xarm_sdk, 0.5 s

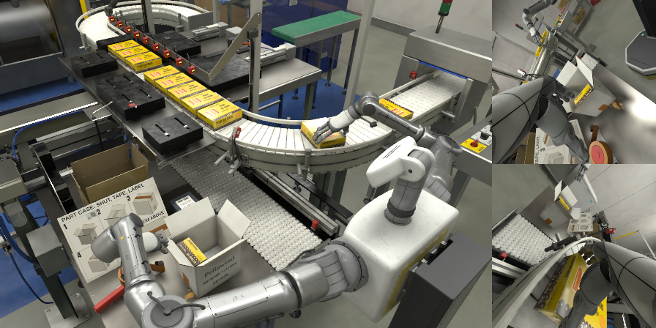R 612 -435 419, 36 -12 -93, 30 95 -1, 104, tips 8 -21 127, 25 131 122, 6 127 127, -12 124 125. L 567 500 360, 34 0 -94, 0 100 0, 104, tips 9 10 133, 25 -112 135, 6 -113 135, -11 -113 131. Base. Camera -224 735 1362, 61 -49 -62, -62 -78 1
right.set_servo_cartesian([611.9, -434.8, 419.4, -179.2, 22.1, 162.9])
right.set_gripper_position(850)
right.move_thumb(7.5, -21.1, 126.6)
right.move_index(25.0, 131.0, 122.3)
right.move_middle(6.4, 126.8, 126.7)
right.move_ring(-11.7, 124.1, 125.2)
left.set_servo_cartesian([567.3, 500.4, 360.5, 179.7, 19.9, 179.6])
left.set_gripper_position(850)
left.move_thumb(8.8, 9.9, 133.1)
left.move_index(24.9, -112.4, 134.9)
left.move_middle(6.5, -112.6, 135.3)
left.move_ring(-11.4, -113.2, 131.3)
base.move(0.0, 0.0, 0.0)

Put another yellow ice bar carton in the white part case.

right.set_servo_cartesian([611.9, -434.3, 416.2, -179.0, 22.0, 162.9])
right.move_thumb(6.7, -7.1, 131.3)
right.move_index(24.9, 122.8, 126.4)
right.move_middle(6.3, 120.9, 129.1)
right.move_ring(-11.7, 122.1, 125.7)
left.set_servo_cartesian([567.2, 500.3, 360.6, 179.8, 19.8, 179.6])
left.move_index(24.9, -112.5, 134.8)
left.move_middle(6.5, -112.5, 135.3)
base.move(0.1, 0.0, 0.0)
